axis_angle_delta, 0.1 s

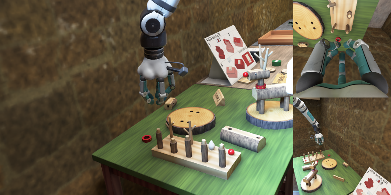R 555 182 212, 17 -10 -98, 76 64 7, 23, tips 0 -20 147, 19 -6 146, 11 16 146, -12 16 147, -19 -6 147. Base. Camera 33 832 544, 61 -70 -36, -78 -61 -13

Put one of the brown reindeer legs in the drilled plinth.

position: 0.0 0.2 -0.9; rotation: 0.24 0.15 -0.96 9.6; gripper: 2.3; thumb: 0.0 0.0 0.0; index: 0.0 0.0 0.0; middle: 0.0 0.1 0.0; ring: 0.0 0.0 0.0; little: 0.0 0.0 0.0
